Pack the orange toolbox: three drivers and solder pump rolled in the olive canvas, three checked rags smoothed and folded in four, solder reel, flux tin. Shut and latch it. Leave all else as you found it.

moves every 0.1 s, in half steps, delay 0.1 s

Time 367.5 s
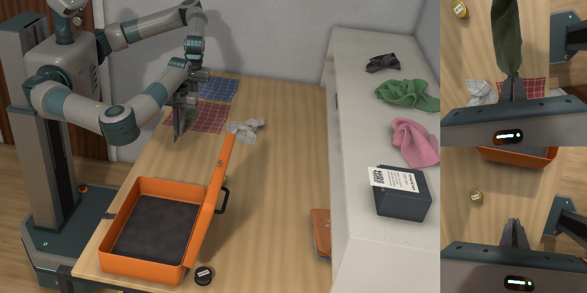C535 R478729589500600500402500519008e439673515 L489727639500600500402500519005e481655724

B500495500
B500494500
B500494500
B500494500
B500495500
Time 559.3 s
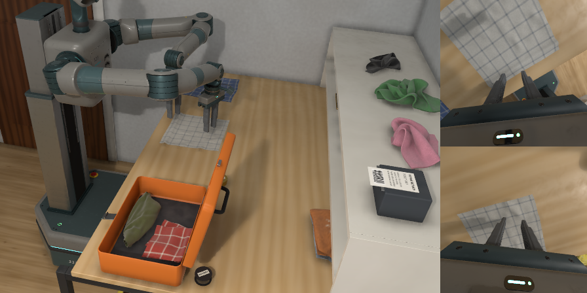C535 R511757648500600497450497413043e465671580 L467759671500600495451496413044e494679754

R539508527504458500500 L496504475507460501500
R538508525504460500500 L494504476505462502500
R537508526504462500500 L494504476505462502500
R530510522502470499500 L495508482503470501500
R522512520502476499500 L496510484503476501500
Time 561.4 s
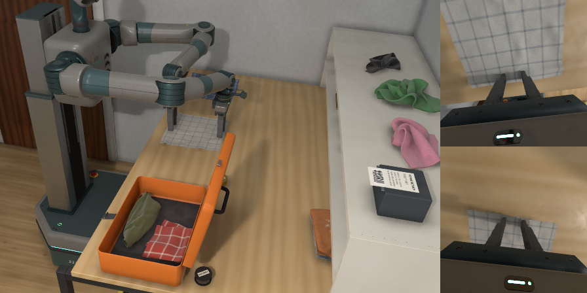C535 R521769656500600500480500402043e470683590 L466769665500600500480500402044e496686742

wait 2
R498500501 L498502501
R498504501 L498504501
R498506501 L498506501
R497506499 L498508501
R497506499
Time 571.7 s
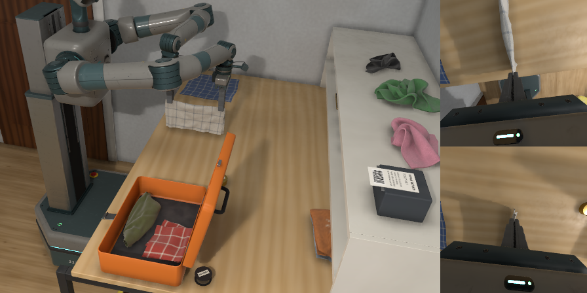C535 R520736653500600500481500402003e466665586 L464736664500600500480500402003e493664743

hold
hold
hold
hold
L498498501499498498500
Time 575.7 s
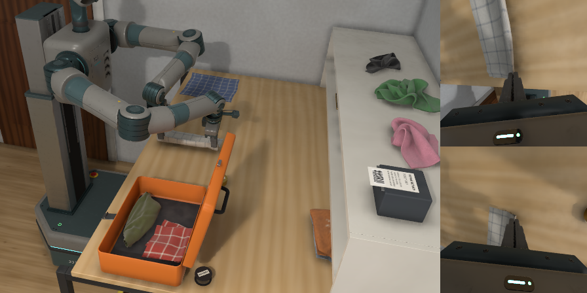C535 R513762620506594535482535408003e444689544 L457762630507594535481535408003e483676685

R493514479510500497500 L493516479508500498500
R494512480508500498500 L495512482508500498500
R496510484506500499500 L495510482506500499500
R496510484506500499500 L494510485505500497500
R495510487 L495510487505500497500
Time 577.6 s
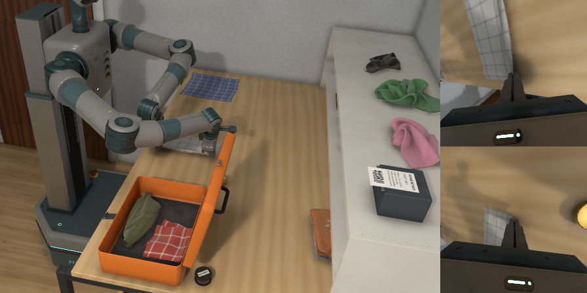C535 R512767613508590543483544412003e437695537 L456767624509590543483544412003e476681672

hold
hold
R497496504499500498515 L499498503500500500513
R497496504499500498514
hold
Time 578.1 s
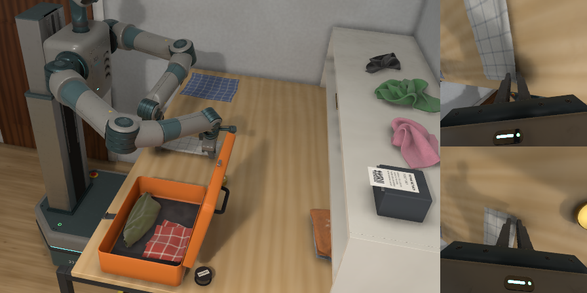C535 R512767613508590543483544412018e437695537 L456767624509590543483544412016e476681672

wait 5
R498498501500502500500
hold
hold
hold
R498494501497500499500 L498496501
R497490499496500500500 L497490499498500501500
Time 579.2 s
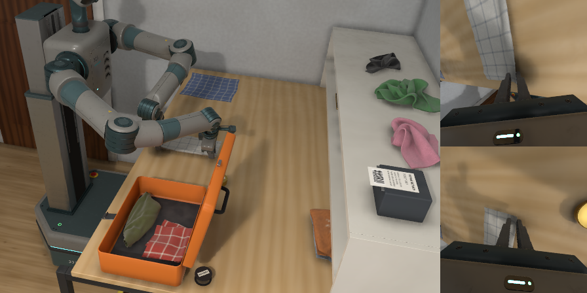C535 R512767613509590543482544412017e436695536 L456767624509590543483544412016e476681672

R498482496494500501500 L496484497496500502500
R498478496494500501500 L495478496494500501500
R497476495494500501500 L497476495492500502500
R497474495492500502500 L496476493492500502500
R497478495494500501500 L497478495494500501500
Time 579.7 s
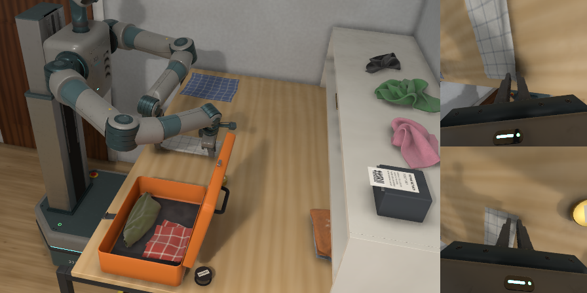C535 R512763612508592539482540410017e437691537 L456764623508592540482540410016e477679674

R496482497 L498484496496500500500
R497490499497500499500 L499488498
hold
R499496503498500501500
hold
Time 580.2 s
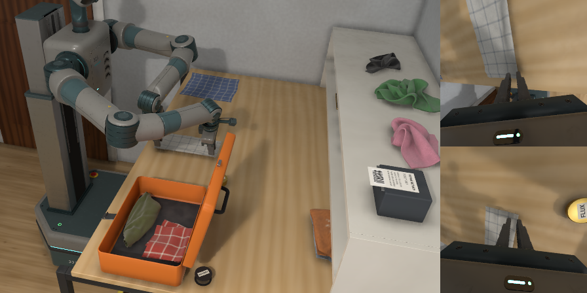C535 R512761611508593537482537409017e437690537 L456761621507592537482538409016e477678675

hold
hold
R496496502500500500528 L501496511499504503540
R495492503497500499500 L504492520499508503540e510494515
R493488504496500500500 L515486540501514506540e521488534
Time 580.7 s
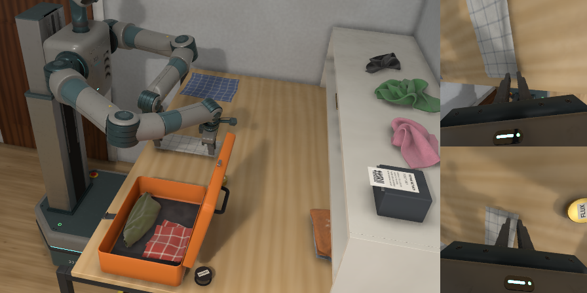C535 R511761611507593537482537409045e437689537 L456761622507593537481538409048e478677676

R491482505492500502500 L521478557502520508540e528484548
R488480504490500503500 L527474572501526511540e536482567
R487476505489500501500 L529468580501530511532
R487474505489500501500 L532468585502532512500
R484474504488500502500 L532466585502532512500
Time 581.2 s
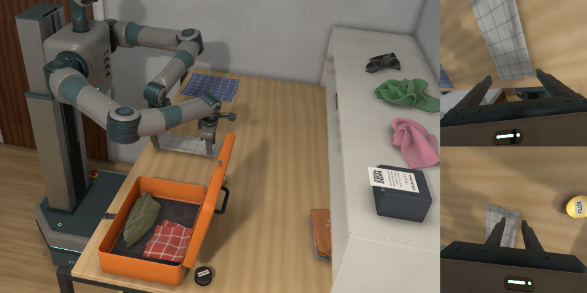C535 R509756611507595530481531407045e439685538 L462755637508593536460536416128e485673690

R485474506488498504500 L533470587503532514500
R483476507490498503500 L534474588503532514500
R478480510490500503500 L536480592505534513500
R473482512492500502500 L537486594505534513500
R468486517492500502500e507478510 L539490597506536515500
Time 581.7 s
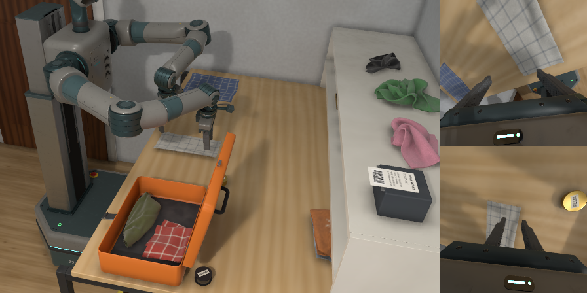C535 R505752613505597523481523405045e440680540 L470750656507593536437532430128e492671710

R467488518492500502500 L541496601506538515500e514482597
R467488518492500502500 L542498603506538515500e506468596
R465488519492500502500 L542498603506538515500e504472600
R464488517492500502500 L541498601506538515500e503490598
R465488519492500502500 L541498601506538515500
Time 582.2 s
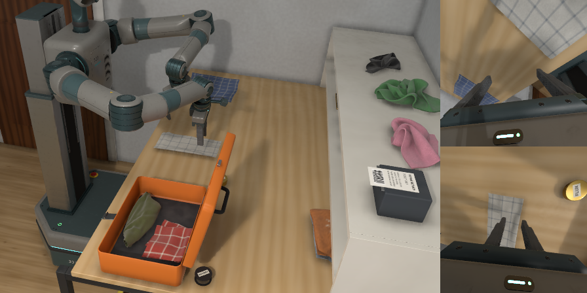C535 R498750616504598517481517403045e440676541 L479750678507592537416526452128e494666732

R467488518492500502500 L541500601506538515500
R465488519492500502500 L542500603504538516500
R464488517492500502500 L542500603504538516500
R464488517492500502500 L542498603506538515500
R464490517494500501500 L541498601506538515500
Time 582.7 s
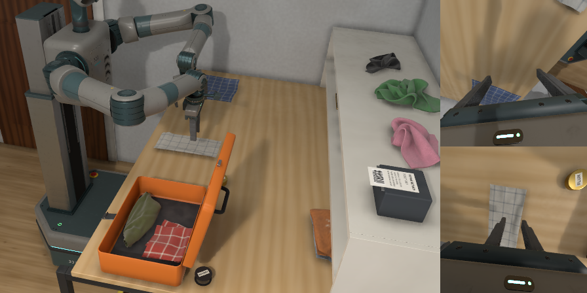C535 R492748619503599511480512403045e441673543 L488750698507592538404517477128e492668756

R465490519494500501500 L539500597505536513500e476506595
R464492517494500501500 L536502592504532512500e474504587
R463492520494498501500 L532504585503528510500e473504580
R463494520495500503500 L526508577504522507500
R462496523495500503500 L521512568503516505500
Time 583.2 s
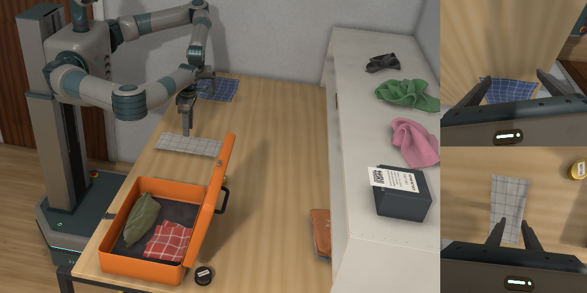C535 R484746623502600507481507402045e443670545 L496751718507592539400507502128e486669776

R460498524 L517516561503512505500
R460498524496500500500 L515516558502510504500
R459498522496500500500 L514516556502510504500
R460498524 L512516557502510504500
R460498524496500502500e513488520 L512516557502510504500
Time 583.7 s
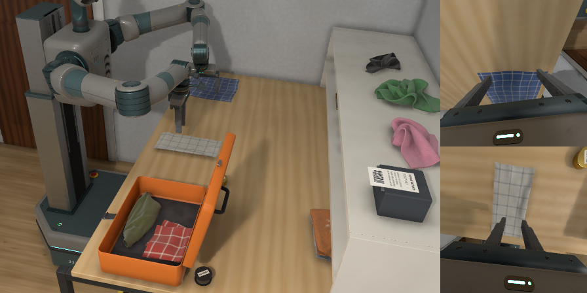C535 R476746628501600503480503402045e445668548 L500755731508592539401503511128e481673787

R462498523496500502500 L512516557502510504500
R463498520496500502500 L513516554501508502500
R465498519496500502500 L510514549499508503500e475504538
R472498515 L508510536501506502500e483500527
R481498510 L504504525501504502500e489502517
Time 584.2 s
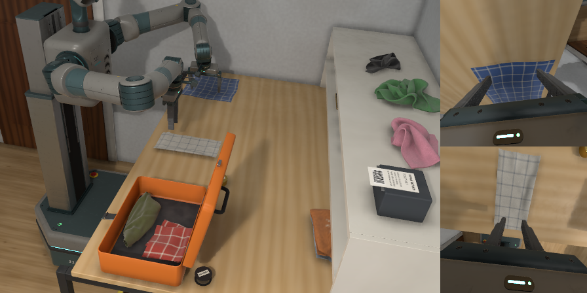C535 R468746633500600500480500402045e448665552 L503759743508592539402500518128e476675796

hold
hold
hold
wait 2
R497500499
R496500497 L496498497
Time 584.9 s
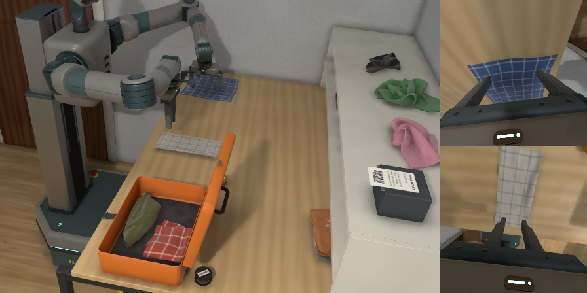C535 R467746634500600500480500402045e448665552 L504759746508592540402500519128e475675797

hold
L496498497
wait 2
L499500498
L499504498
L500510500
L499516503
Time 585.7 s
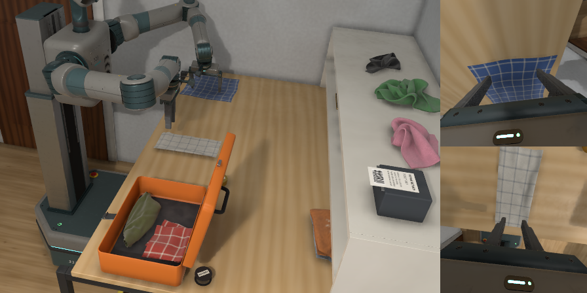C535 R467746634500600500480500402045e448665552 L503760745508592540402500519128e475676797

L499522503
L499524503
L499522503
L498518501
L498514501
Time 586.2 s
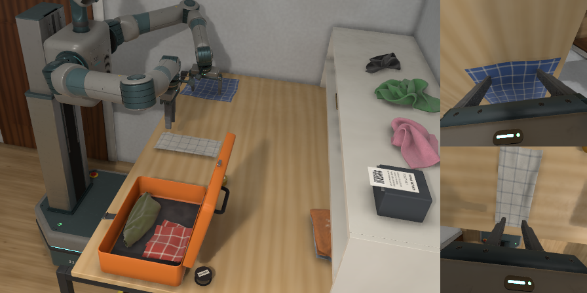C535 R467746634500600500480500402045e448665552 L504765746507592540402500519128e476678797

L498512501
L500510500
L499508498
L499506498
hold
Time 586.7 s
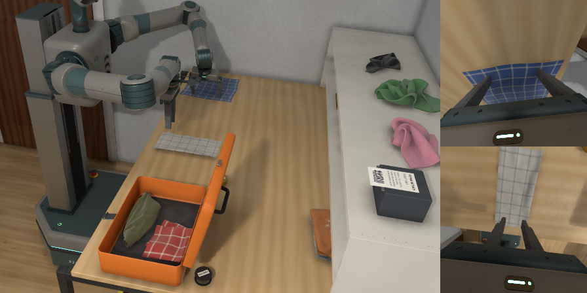C535 R467746634500600500480500402045e448665552 L504768746507592540402500519128e476680797

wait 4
L497500499
hold
L498500496
L497500490
L495502482
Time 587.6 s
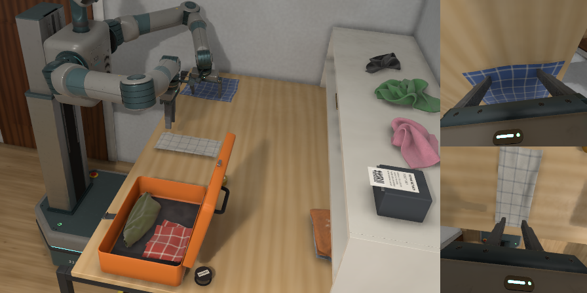C535 R467746634500600500480500402045e448665552 L504768745508592540402500519128e476680796

L494504472
L492506464
L492510456
L492512455
L491516453
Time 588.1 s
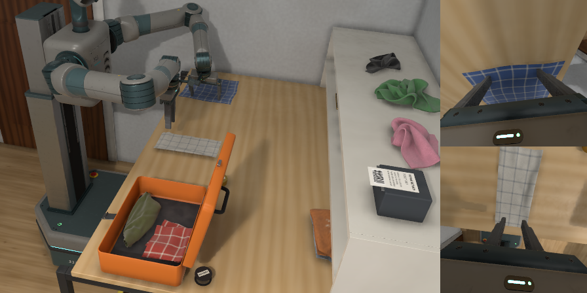C535 R467746634500600500480500402045e448665552 L503768738508591540402500519128e481680790

L491518453
L490518451
L490520451
L489520449
L489522449
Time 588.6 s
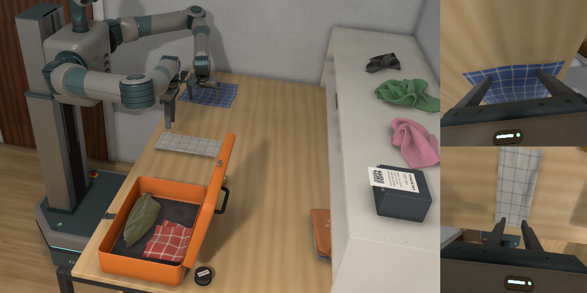C535 R466746634500600500480500402045e448665552 L501768727508591541402500519128e486681781

L489522449
L490522448
L489522447
L489522447
L488522448
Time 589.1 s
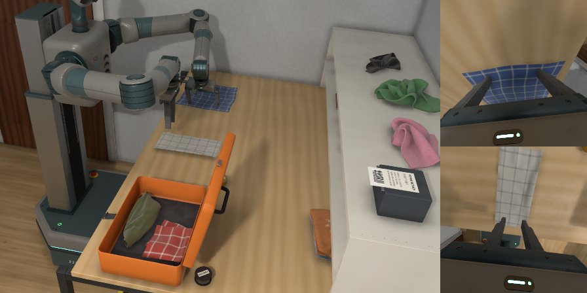C535 R466746634500600500480500402045e448665552 L500768718508591541402500519128e490682771

L489522449
L489522449
L489522449
L488522448
L488522448
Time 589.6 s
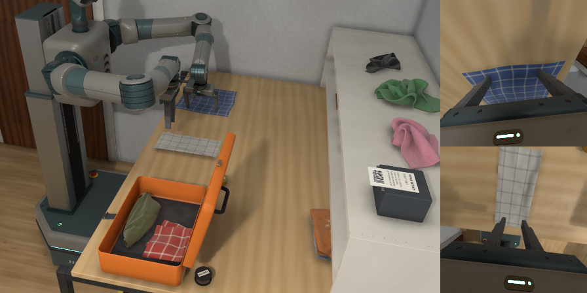C535 R466746634500600500480500402045e448665552 L498768706508591541402500519128e493683761

L488522448
L489522449
R500500500 L489522449
L489522449
L488522448
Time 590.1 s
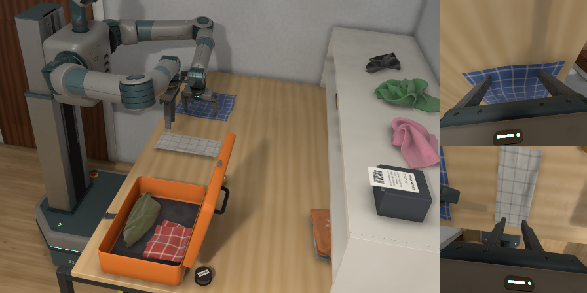C535 R467746634500600500480500402045e448665552 L497768696508591541402500519128e495684751

L488522448
L490522451
L490522456
L491522466
L491520475
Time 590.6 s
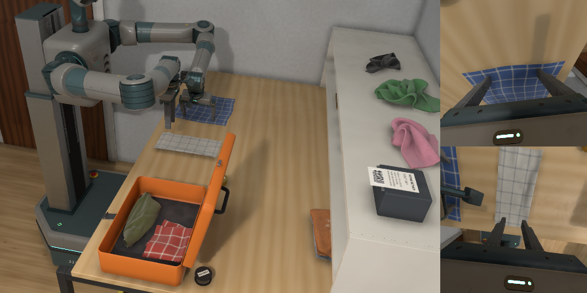C535 R467746634500600500480500402045e448665552 L496768687508591541402500519128e496685741

L494520485
hold
hold
hold
L496516497497500499490
R499498503 L496512497498500501490
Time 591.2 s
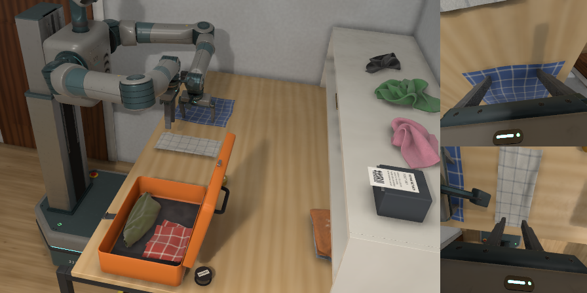C535 R467746634500600500480500402045e448665552 L495768686508591541402500519128e496685740

R501498506 L496504497498500501490
R502498512 L497494499496500500490
R501498518 L500484500496498500490
R498498522500498500500 L505474504496494497490
R496498530 L515470510494484497460
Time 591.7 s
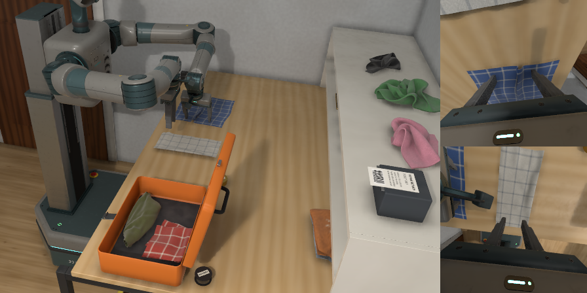C535 R467746636500600500480500402045e450665554 L496767685508592540402500519098e496684741

R496500534 L525474516490476494460
R495502541 L535480522487468493475
R495504546 L541484526486464491500
R494502548 L545484528486462491500
R494502548e526494545 L544484526486462491500
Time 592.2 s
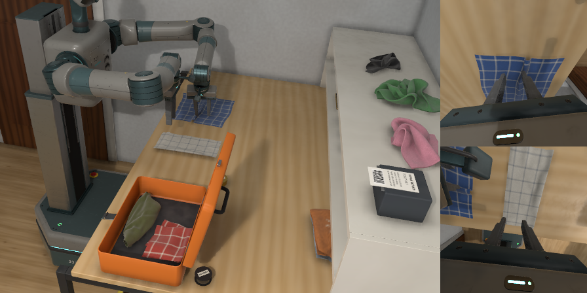C535 R466746645500600500481500402045e455665562 L503762689504594533400506495044e495682751

R493502547 L544484526485462490500
R495502546 L544484526485462490500
R495502546 L545484528485462490500
R494502548 L545484528485460490500e488492545
R493502547 L544484526486460491500e488496545
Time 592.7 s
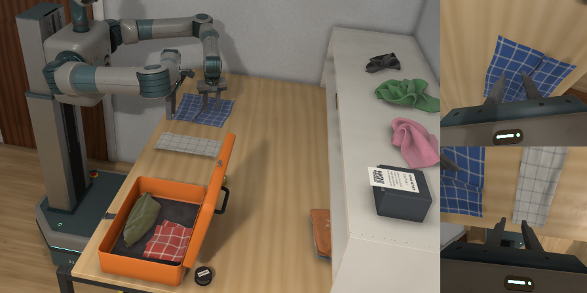C535 R466747655500600500481500402045e460664572 L513759695503597523407511465044e493681762

R494502548 L541484526486460491500e488496541
R499502553 L536488521487462493500
R500506559500500500500 L533494519487460493500
R505506563 L526496515488460495500
R506506567 L523498513489458497500
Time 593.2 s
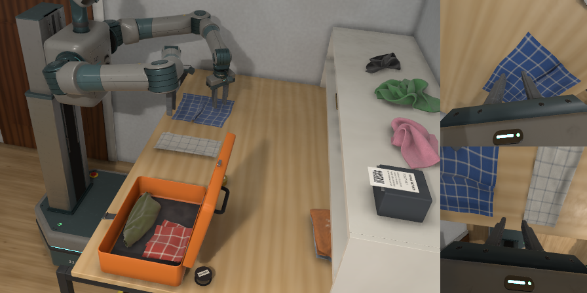C535 R466748667500600500481500402045e465665584 L522757700502599514422510438044e490681770

R508508570 L519500510492460498500
R507508571e520504571 L519500510492458498500
R508508573 L519500510492458498500
R508508573 L519500510490458499500
R508508573 L518500508490460499500
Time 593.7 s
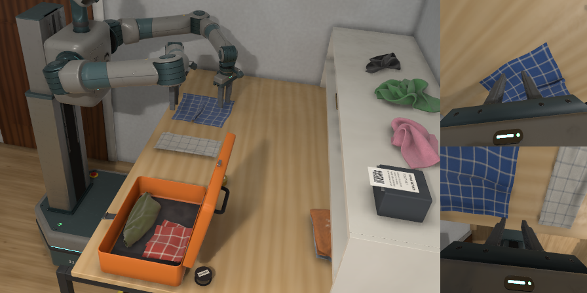C535 R468750681499600499481499402045e469666600 L526757703500600508443507418044e489683774

R508508570 L518500508490460499500
R508508570 L517500511492460498500
R508508570 L516502509492460498500
R507510569 L513502507493466499500
R507512564 L512504505495474498500
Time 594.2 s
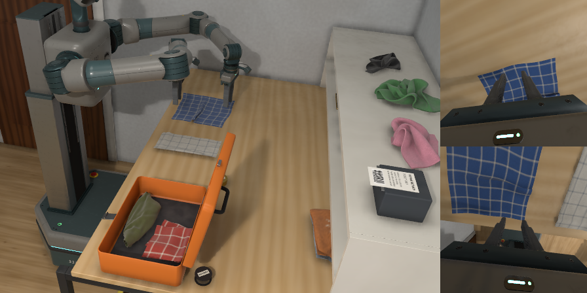C535 R470752697499600499481499402045e471669616 L530758705499600501470501404044e487685778

R509514559 L506506503497484499500
R509516554 L503508501497490499500
R508518553 L499508498
R507518551 L499508498e500502500
R508516548 L497508499
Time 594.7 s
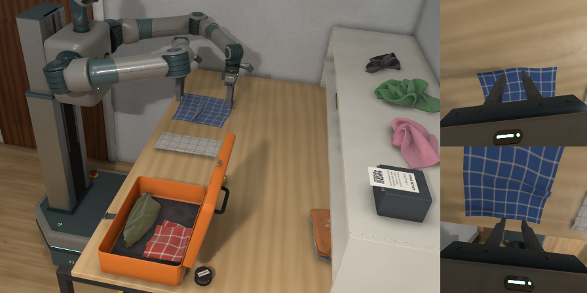C535 R472756710499600499481499402045e472672628 L532759706500600498481498402044e487686779

R507514542 L497508499
R504512532 L497508499
R502508521
R501504511
hold
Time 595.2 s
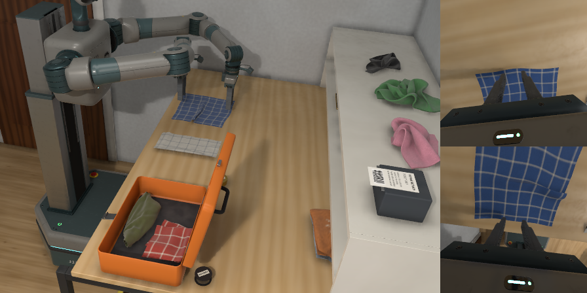C535 R474759718500600500481499402045e471675635 L532761706499600498481498402044e487687779

hold
hold
R498500496 L496500497
R498504496 L495502496
R499510494 L493506495502500499500
R500516491 L491510491
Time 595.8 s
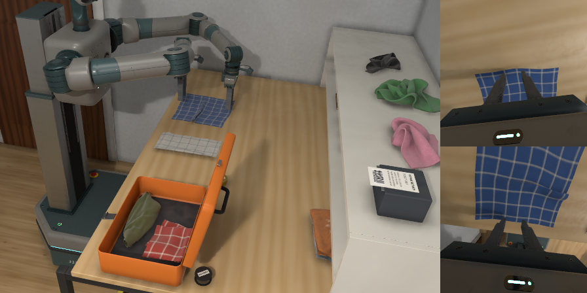C535 R474760718500600500481500402045e471675635 L531762705500600499481499402044e487687778

R501522488 L490512490
R501524488 L490514490502500499500
R501524488 L491516491
R500522491501502497500 L490516494
R499520494 L493516495
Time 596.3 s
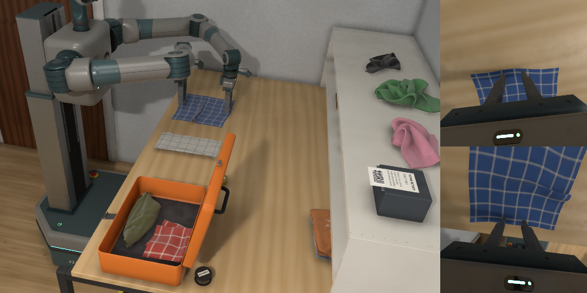C535 R474766716500600500481500402045e472678633 L530766704500600500481500402044e488689777

R498516496 L494514497
R499514498 L496512497
R499512498 L497510499
R497510499 L499508498
hold
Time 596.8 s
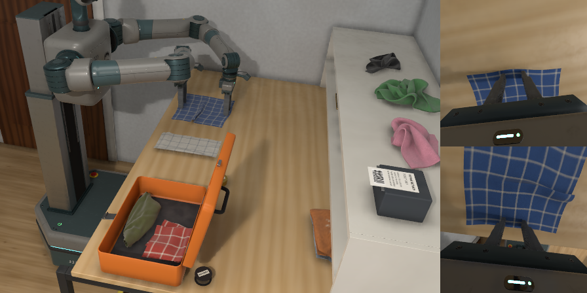C535 R474769716501600500480500402045e472680633 L529769703500600500481500402044e488690777

hold
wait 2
R499502498 L497502499
R499504498 L497506499
R499506498 L497508499
R499506498 L497510499
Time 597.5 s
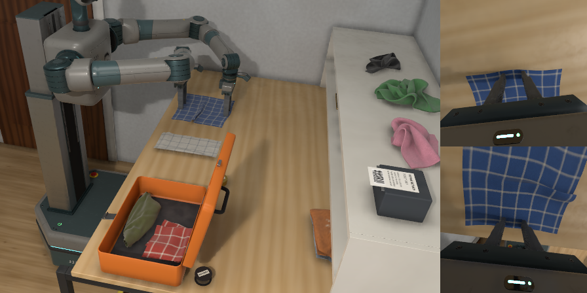C535 R474769716501600500480500402045e472681633 L529769703500600500481500402044e488691777

R499508498
hold
hold
R499506498500500500490 L497508499501500502490
R499506498500500500490 L497508499501500502490
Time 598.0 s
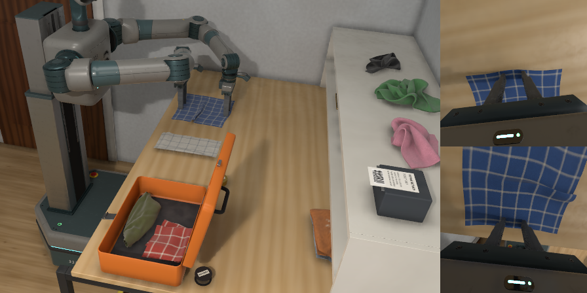C535 R474769716501600500480500402035e472681633 L529769703501600500481500402034e488691777

R499504498500500500490 L497506499501500502490
R499504498500500500490 L497506499500500500490
R499504498500500500490 L497506499500500500490
R499504498500500500490
R499504498500500500497
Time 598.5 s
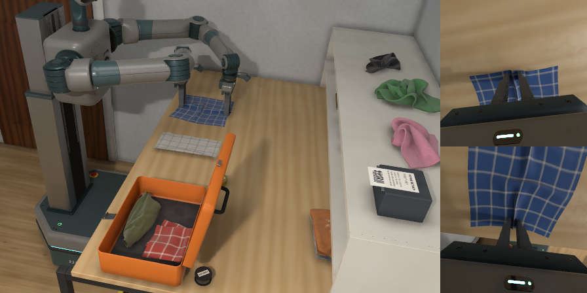C535 R474769716500600500480500402015e472681633 L529769703501600500481500402024e488691777

L497504499
hold
hold
R499506498 L497506499500500500497
hold
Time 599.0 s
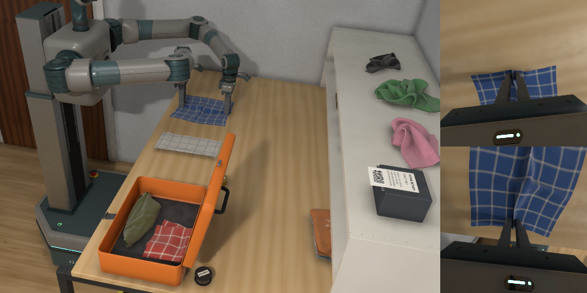C535 R474769716500600500480500402013e472681633 L529769703501600500481500402012e488691777

hold
hold
R499502498 L498502501
R499500498 L498500501
R499498498
L497500499
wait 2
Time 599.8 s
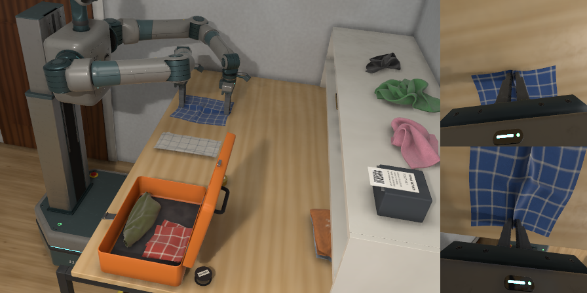C535 R474769716500600500480500402012e472681633 L529769703500600500481500402011e488691777

R497500499500500500494 L497500499502500499494
R497500499500500500494 L497500499502500499494
hold
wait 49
R499496498 L497496499
R496492497 L497492499
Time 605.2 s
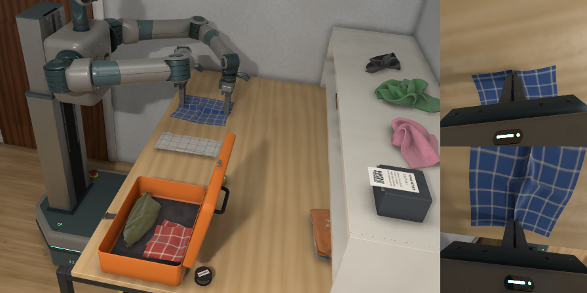C535 R474769716500600500480500402003e472681633 L529769703501600500481500402003e488691777

R496484497 L499486498
R496478497 L499478498
R496472497 L499470498499502503500
R495468498 L499466498
R495466498 L500466500
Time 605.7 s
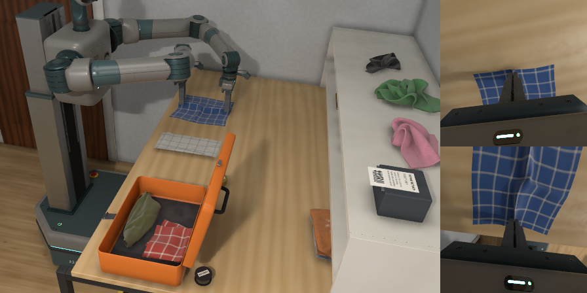C535 R474764715500600500480500402003e472678633 L529764703500600500480500402003e488689777

R495466496 L499466498
R495466496 L499464498
R495464496 L498462496
R494460494 L499460494
R494456492 L498456492
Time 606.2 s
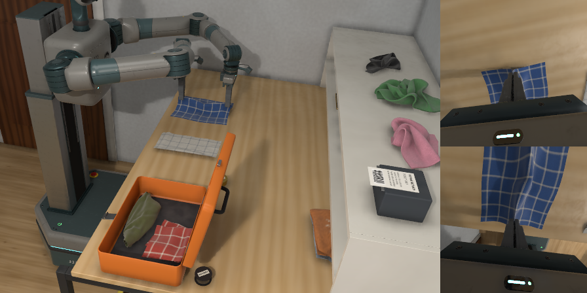C535 R474758715500600500480500402003e472674632 L530758703499600500480500402003e488685777

R493452488 L497452490
R492450486 L498448488
R491448484 L498446488
R492446486 L498446488
R492446486500498500500 L496448488
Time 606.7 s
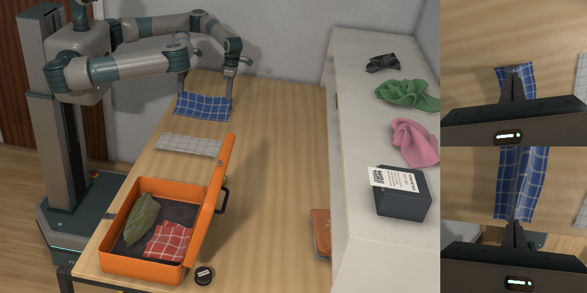C535 R472747712500600500480500402003e471667628 L530747701500600500480500402003e488681775

R492448486 L496448488
R492452486 L498450488e501470486
R494456485 L498454488
R494466489 L497464490
R496474493 L496474493
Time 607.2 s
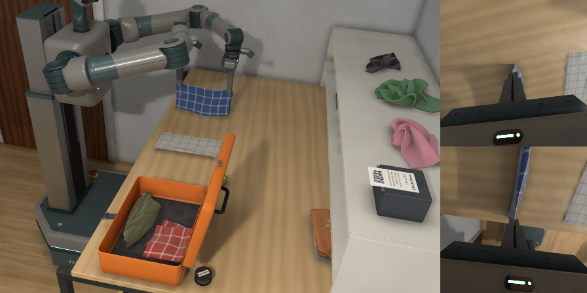C535 R471737709500600500481500402003e470662625 L529736698500600500480500402003e488675773

hold
hold
hold
hold
hold
